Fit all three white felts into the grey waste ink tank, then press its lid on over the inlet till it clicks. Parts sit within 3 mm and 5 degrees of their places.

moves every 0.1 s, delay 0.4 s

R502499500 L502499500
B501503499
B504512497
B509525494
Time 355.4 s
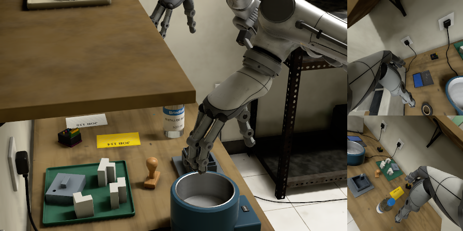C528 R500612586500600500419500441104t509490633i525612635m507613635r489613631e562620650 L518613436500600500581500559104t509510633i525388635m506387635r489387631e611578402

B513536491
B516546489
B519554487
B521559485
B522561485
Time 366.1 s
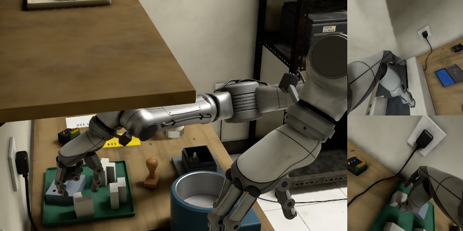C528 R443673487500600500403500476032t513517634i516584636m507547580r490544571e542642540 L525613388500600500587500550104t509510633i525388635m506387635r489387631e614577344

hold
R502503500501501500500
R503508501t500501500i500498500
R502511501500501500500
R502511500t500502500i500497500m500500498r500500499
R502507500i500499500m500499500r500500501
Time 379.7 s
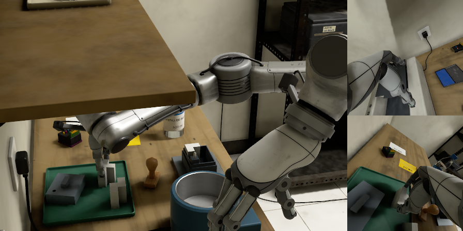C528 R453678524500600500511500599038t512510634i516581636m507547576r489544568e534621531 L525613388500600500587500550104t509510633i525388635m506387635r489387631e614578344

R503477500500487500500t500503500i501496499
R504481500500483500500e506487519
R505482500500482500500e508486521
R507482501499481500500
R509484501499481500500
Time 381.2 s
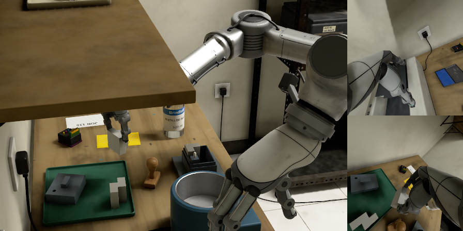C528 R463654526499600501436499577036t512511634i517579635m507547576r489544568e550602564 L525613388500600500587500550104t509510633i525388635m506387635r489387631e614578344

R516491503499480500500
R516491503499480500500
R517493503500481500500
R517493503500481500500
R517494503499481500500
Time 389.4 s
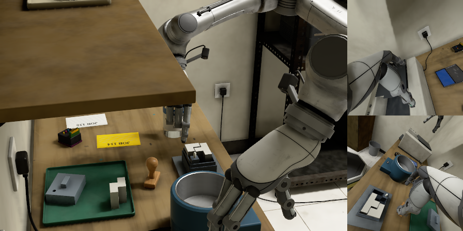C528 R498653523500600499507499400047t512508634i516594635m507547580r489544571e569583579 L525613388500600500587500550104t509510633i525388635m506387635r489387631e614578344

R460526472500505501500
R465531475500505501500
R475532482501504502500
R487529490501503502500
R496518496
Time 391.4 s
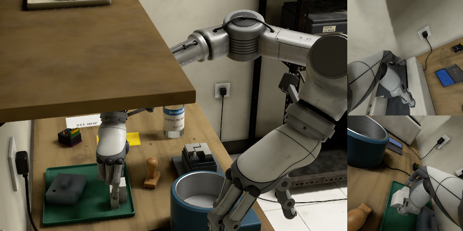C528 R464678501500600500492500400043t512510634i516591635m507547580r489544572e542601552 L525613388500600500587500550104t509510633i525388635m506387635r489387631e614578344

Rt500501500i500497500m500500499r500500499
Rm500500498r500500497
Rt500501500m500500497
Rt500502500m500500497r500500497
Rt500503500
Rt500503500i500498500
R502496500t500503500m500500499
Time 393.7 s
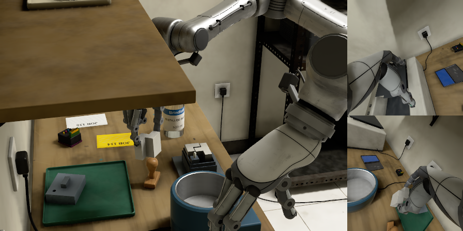C528 R487642499506599492432498427036t512513634i516584635m507547576r489544568e571580579 L525613388500600500587500550104t509510633i525388635m506387635r489387631e614578344

R527511530496520498500
R522514533496520498500e534500513
R518515535497519499500t499502500i500497500
R516516535497519499500t499502500
R515519534497519499500t499503500
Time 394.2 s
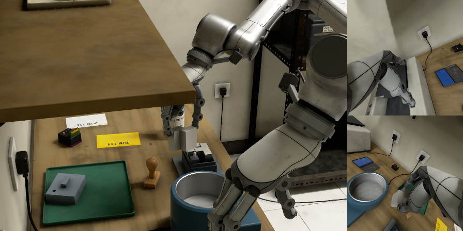C528 R505643508504598483411496455036t512513634i516584635m507547576r489544568e592578590 L525613388500600500587500550104t509510633i525388635m506387635r489387631e614578344

R514521532497519500500t499503500
R512524525497517501500t499504500
R509524516497515501500t499503500
R505515508498509500500t499503500
Rt499503500
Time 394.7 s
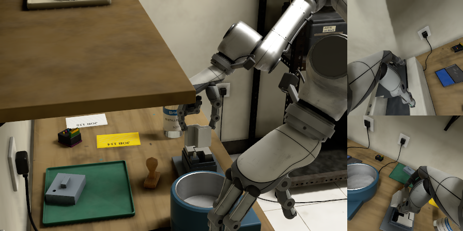C528 R514652526498597477401496490036t512513634i516584636m507547576r489544568e609578594 L525613388500600500587500550104t509510633i525388635m506387635r489387631e614578344

Rt499503500
R502499499t499503500
Rt499503499
Rt499502499
Rt499502500i501497500
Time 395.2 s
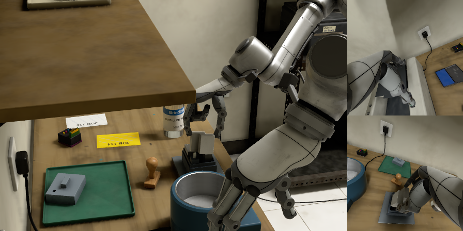C528 R516660533493596474400495508035t513514634i516584636m507547576r489544568e611580595 L525613388500600500587500550104t509510633i525388635m506387635r489387631e614578344

Rt499502500
R500498500t499503500
Rt499504500
R501499500t499504500
Rt499503500
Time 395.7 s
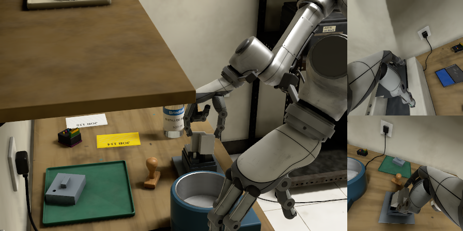C528 R516660533493596474400495507035t513514634i516583636m507547576r489544568e611580595 L525613388500600500587500550104t509510633i525388635m506387635r489387631e614578344

R501499500t499503499i500497499
Rt499503499
R501500500501500501500t499503500
R502503501501500502500t499503500i500497500
R502505501t499503500
R502505500t499503500e498506502
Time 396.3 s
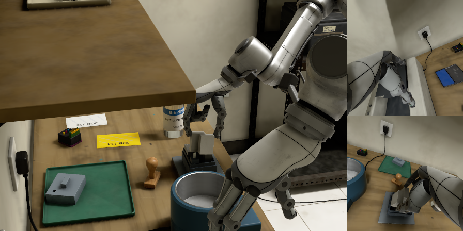C528 R516660533493596474400495507035t513514634i517583635m507547576r489544568e610580595 L525613388500600500587500550104t509510633i525388635m506387635r489387631e614578344

R502503501t498503500
R502501502502500500500t498503500
R502500501505500500500t498503500
R501500496509500499500t498503500
R500500493512499497500t498503500
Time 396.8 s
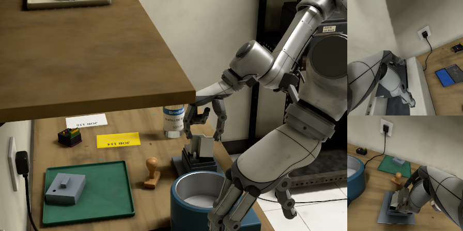C528 R516663533492596475400493507034t513514634i517583635m507547576r489544568e610582596 L525613388500600500587500550104t509510633i525388635m506387635r489387631e614578344

R499500491513499496500t498503499
R499501492513499497500t499503499
R499501493512499498500t498503499
R500501495509499498500t498503500
R500502496507500499500t498503500
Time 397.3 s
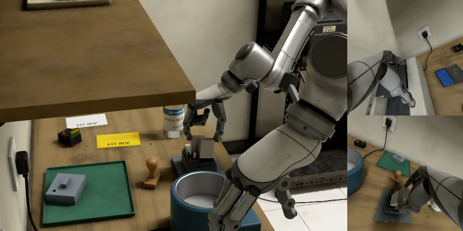C528 R516664532495599491400496506034t513514634i517583635m507547576r489544568e603581594 L525613388500600500587500550104t509510633i525388635m506387635r489387631e614578344

R501504497505500499500t498503500
R501506498t498503500
R501510500500500500500t498503500
R502513500t498503500
R502515500498500500500t498503500
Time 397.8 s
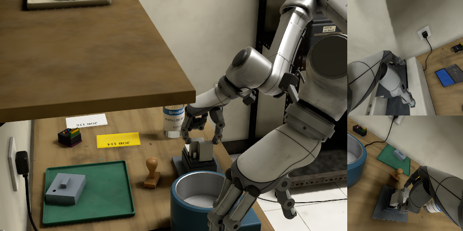C528 R515666530498600506400498504034t513514634i517583635m507547576r489544568e594581591 L525613388500600500587500550104t509510633i525388635m506387635r489387631e614578344

R502515500498500500500t498503500
R501512500t498503499
R501507500t499503499
R501503500t499502500i500499500
Rt500500501i500499500
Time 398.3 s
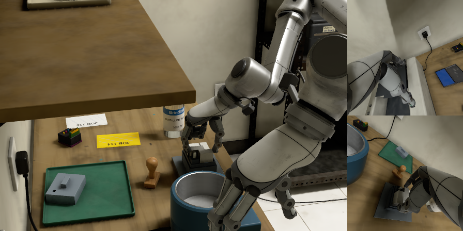C528 R515673530499600504400499504034t513514634i517583635m507547576r489544568e590581590 L525613388500600500587500550104t509510633i525388635m506387635r489387631e614578344

Rt500499501i500501500
Rt500499500
Rt500499500i500502500
Rt500498500
Rt499496500i500504500
hold
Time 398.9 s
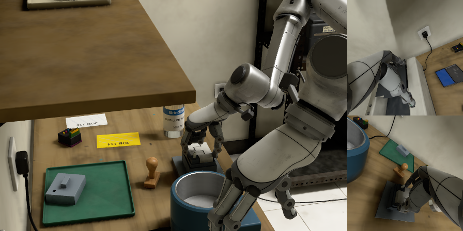C528 R515675530499600504400498504036t512513635i517584636m507547576r489544568e589581590 L525613388500600500587500550104t509510633i525388635m506387635r489387631e614578344

hold
Rt500500499i500503500m500500502r500500502
Rt500501499i500503500m500500503r500500503
Rt501502500m500500504
Rt500501500
Rr500500501
hold
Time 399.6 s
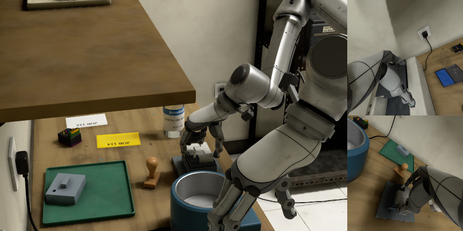C528 R515675530499600504400498504042t512510634i517590636m507547577r489544569e589581590 L525613388500600500587500550104t509510633i525388635m506387635r489387631e614578344

R502491499
R502476499
R493465498t500501500i500497500
R477462495499501500500t501504500i500493500
R463467491499502500500t501508500i499490500
R454474488500502500500t502509500i500489500
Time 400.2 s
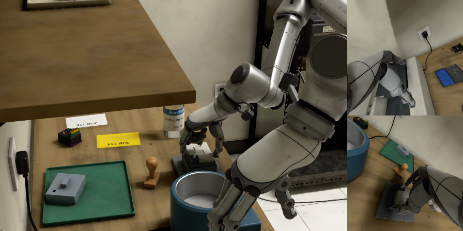C528 R515673530499600504400498504042t512511634i517591635m507547580r489544571e592581590 L525613388500600500587500550104t509510633i525388635m506387635r489387631e614578344

R450481487500502500500t501509500i500489500
R449484487500502501500t501507500i500494500
R449487487500502501500t501507500i500494500
R449491487500502501500t500501500i500498500e459501472
R448496486500502501500i500495499m500500499r500500499e459501468
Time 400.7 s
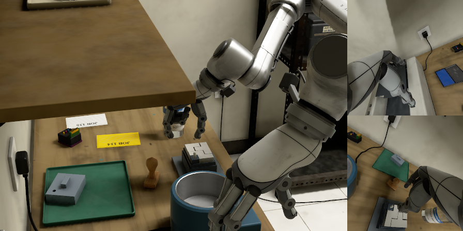C528 R498657526500600503400499506028t513519634i516579636m507547580r489544571e581581586 L525613388500600500587500550104t509510633i525388635m506387635r489387631e614578344

R447500487500503501500t500499500i500498500m500500501r500499500
R447505487t501504500
R448509488500502502500t501505500m500500501r500500501
R450513488500502502500t501505500
R451517489500503502500i500497499m500500498r500501499
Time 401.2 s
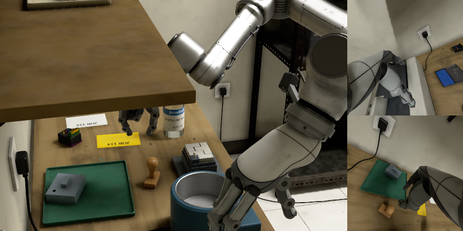C528 R470653519501600502401501510019t514524634i516572635m507547579r489544571e561582571 L525613388500600500587500550104t509510633i525388635m506387635r489387631e614578344

R453522489i499500500m499500500r500500499e466521454
R457529490500502502500r500499500e468525452
R467532492500502502500i500501500m500500501r500500501
R480533496500502502500
R492525500
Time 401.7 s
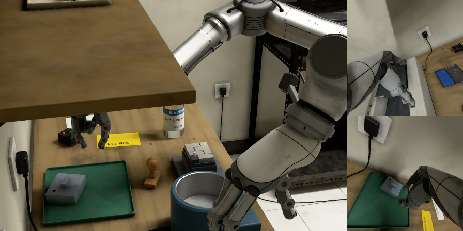C528 R443660512501600500401501514013t515529634i517570635m507547580r489544571e543589550 L525613388500600500587500550104t509510633i525388635m506387635r489387631e614578344

R499512501
hold
hold
R502499501
hold
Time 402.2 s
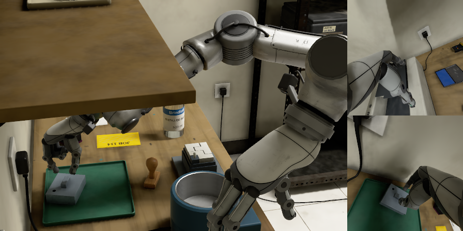C528 R430675509501600499401501517013t515529634i517571635m507547580r489544572e536599538 L525613388500600500587500550104t509510633i525388635m506387635r489387631e614578344

hold
R502499501
hold
hold
hold
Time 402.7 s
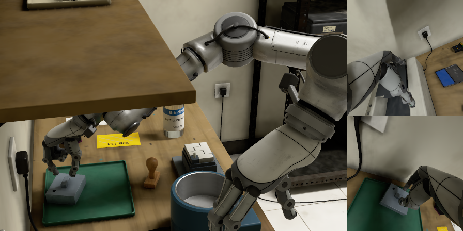C528 R430675509500600500401500517013t515529634i517571635m507547580r489544572e536599538 L525613388500600500587500550104t509510633i525388635m506387635r489387631e614578344

R503504499500501500500
R503510499t500502500
R502512500i500499500
R502510500t500506499i500495499m500500498r500500498
R502506499t500501500i499498500m499500500r500500499
Rt500503499i500498499m499500500
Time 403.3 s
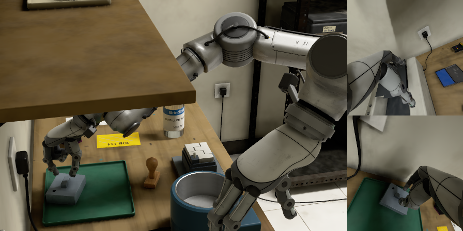C528 R430677510500600500402500518013t515529634i517571635m507547580r489544572e536601538 L525613388500600500587500550104t509510633i525388635m506387635r489387631e614578344

Rt500499501i500501501m500500501r500500501
Rt500502500i500498500
R502498500t500505499i500494499m500500498r500500498
Rt500501500i500499500m500501500r500499500
Rt500503501i500498501m500500501
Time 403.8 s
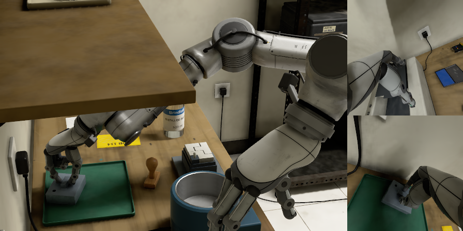C528 R430681510500600500402500518008t516533634i517569635m507547580r489544571e535602538 L525613388500600500587500550104t509510633i525388635m506387635r489387631e614578344

Rt500502501i500498501r500500502
Rt500504500i500496500
Rt501506500i501494500
Rt501504499i501496499m500500499r500500499
Rt501508497i502492497m500500497r500500497
Rt501512495i502488495m500500496
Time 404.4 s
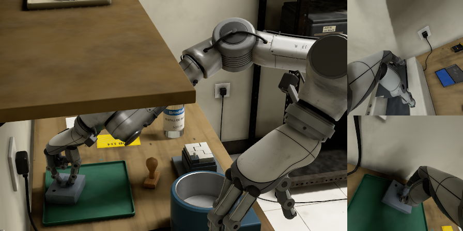C528 R430681510500600500402500518003t516537635i517565636m507547580r489543571e535602538 L525613388500600500587500550104t509510633i525388635m506387635r489387631e614578344

Rt501512496r500500497
Rt501512496m500500497r500500497
Rt501512496m500500497r500500497
Rt501512496m500500497r500500497
Rt501512497m500500497r500501497
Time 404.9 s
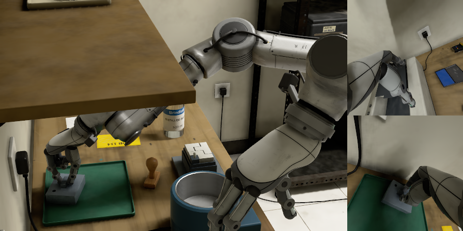C528 R430681510500600500402500518001t516538634i518563635m507547577r489543569e535602538 L525613388500600500587500550104t509510633i525388635m506387635r489387631e614578344

hold
Rt501512497m500500497r500501497
R502498499
R502497498t501512496m500500497r500501497
hold
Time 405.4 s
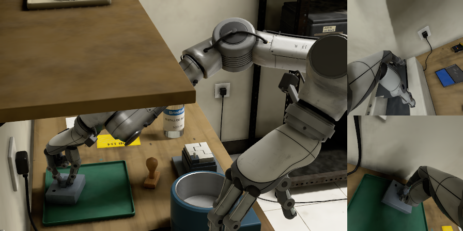C528 R430681510500600500402500518001t516538634i517563635m507547573r489544564e535602538 L525613388500600500587500550104t509510633i525388635m506387635r489387631e614578344

Rt501512496m500501498r500501499
hold
hold
R503483500
R506467501e502483503
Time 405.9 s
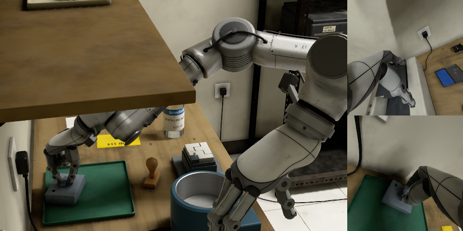C528 R430681509500600500402500518001t517538634i517563635m507547570r489545561e535602538 L525613388500600500587500550104t509510633i525388635m506387635r489387631e614578344

R514455504500498500500e509474514
R524453507500495500500e515472525
R535457511500494500500
R543465513500495499500
R549473514500495499500
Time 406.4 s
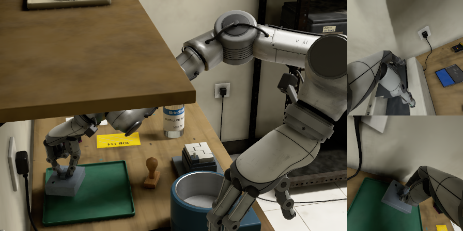C528 R432670510500600500401500516001t517538634i517563635m507548569r489546561e538595542 L525613388500600500587500550104t509510633i525388635m506387635r489387631e614578344

R551478514500494499500
R552483515500494499500
R553486516500494498500
R554490516500494498500
R555495516500494498500
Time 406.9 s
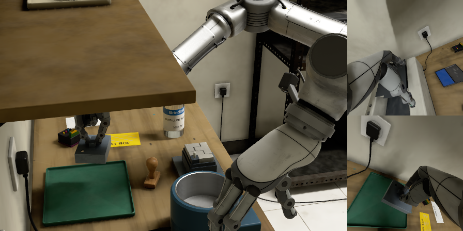C528 R454653517499600500400499507001t517538634i517563635m507548569r489546561e554584564 L525613388500600500587500550104t509510633i525388635m506387635r489387631e614578344

R555500516500495499500
R555504516500495499500
R554508516500494498500
R553511515499494498500e542502520
R553515515499494499500e543504518
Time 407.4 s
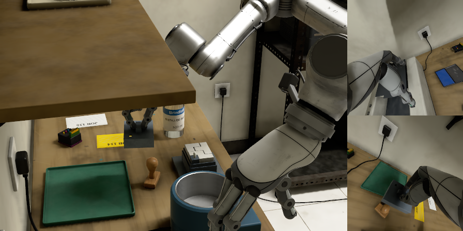C528 R482649525499600501400499496001t517538634i517563635m507548569r489546561e576581582 L525613388500600500587500550104t509510633i525388635m506387635r489387631e614578344

R550519514500494499500e539503514
R538523511500495499500
R524523507500497499500
R512515503500498499500
R505506501
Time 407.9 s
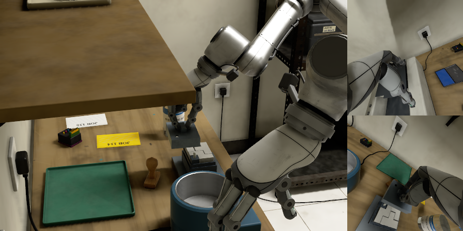C528 R509656533499600500401499486001t517538634i517563635m507548569r489546561e600581593 L525613388500600500587500550104t509510633i525388635m506387635r489387631e614578344

hold
hold
R502504500
R502509500500500501500
R501510500
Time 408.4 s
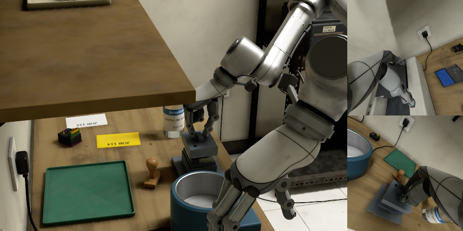C528 R515663535500600500401500483001t517538634i517563635m507548569r489546561e604581594 L525613388500600500587500550104t509510633i525388635m506387635r489387631e614578344

R501507500
R501504500500498501500
R501502500500497501500
R502501500500501500500
R503500499500506500500
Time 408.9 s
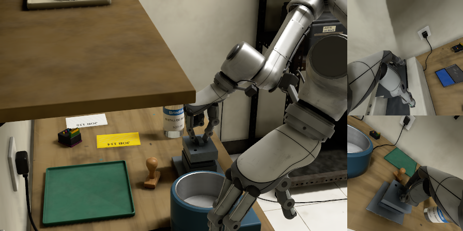C528 R515667536499600500401499483001t517538634i517563635m507548569r489546561e602581594 L525613388500600500587500550104t509510633i525388635m506387635r489387631e614578344

R501500499500501500500
R499500500500494500500
R501500500500498500500
R503500499500505500500
R503501499
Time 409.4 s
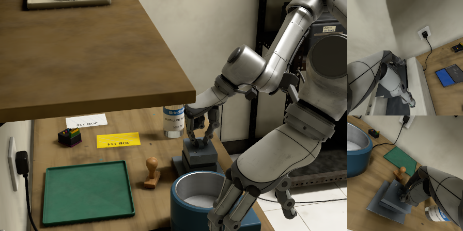C528 R515668535499600500401499484001t517538634i517564635m507548569r489546561e602581594 L525613388500600500587500550104t509510633i525388635m506387635r489387631e614578344

R501503500500500500500
R501503500500498500500
hold
hold
hold
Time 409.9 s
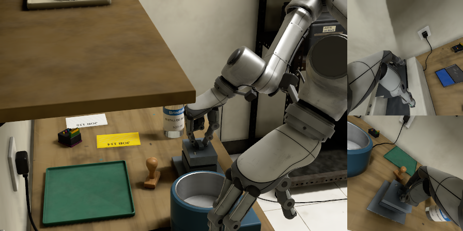C528 R515670535499600500401499484001t517539634i517564635m507548569r489546561e601581594 L525613388500600500587500550104t509510633i525388635m506387635r489387631e614578344

R502502500
R502505500
R501506500
R501506499
R501507500
hold
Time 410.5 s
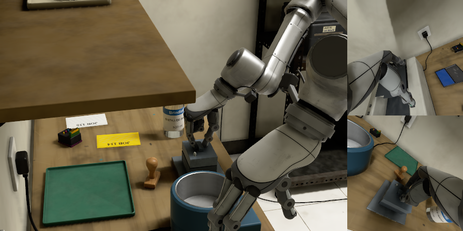C528 R515671536499600500401499483001t517539634i517564635m507548569r489546561e600581594 L525613388500600500587500550104t509510633i525388635m506387635r489387631e614578344

R502503500
R502499500
R502496499
R502494499
R502494499
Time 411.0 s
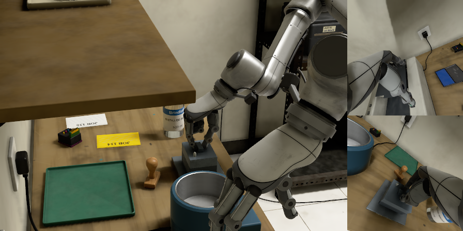C528 R515671536499600500401499483001t517539634i517564635m507548569r489546561e600581593 L526613388500600500587500550104t509510633i525388635m506387635r489387631e613578345

hold
hold
R502497499
R502498499t501508497i501490497m500500499r500501499
Rt500503499i500497499r500501500
